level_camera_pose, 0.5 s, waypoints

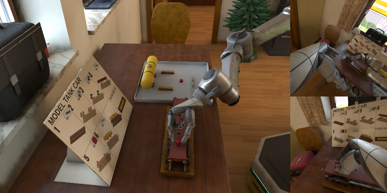R 83 600 594, -13 73 -67, -99 -2 17, 5, tips 16 35 134, 17 65 135, 7 48 69, -11 46 62. L 436 415 497, -47 57 67, 76 -12 64, 104, tips 9 10 133, 25 -112 135, 6 -113 135, -11 -113 131. Base. Camera 707, -3 58 81, 100 5 0
R521650399487573433401498517005t500500500i500500500m500500500r500500500 L609604374453557567576488564104t500500500i500500500m500500500r500500500 B500500500

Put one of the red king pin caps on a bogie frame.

R521650399487573433401498517000t501506499i501495499m500500501r500500499
